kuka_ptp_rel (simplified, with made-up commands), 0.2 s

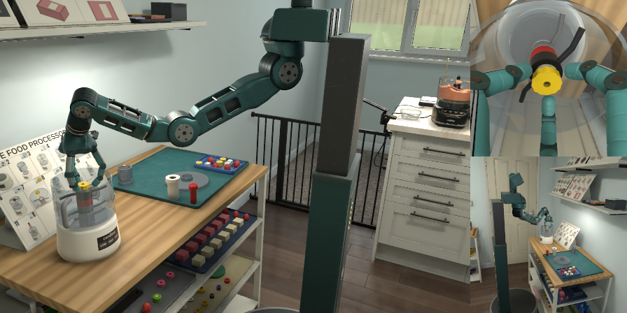R joints -43 57 60 -29 -97 -127, 531 367 210, -10 6 -99, -94 32 11, 44, tips 0 -30 152, 26 15 152, -27 16 152. Torso joints 682. Base. Camera -258 1192 699, 35 -87 -35, -93 -38 2

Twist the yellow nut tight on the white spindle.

PTP_REL {A1 1.69, A2 -2.47, A3 5.42, A4 11.73, A5 5.94, A6 -22.07}
GRIP(47.6)
SET_index({index_x 1.1, index_y 1.1, index_z 0.7})
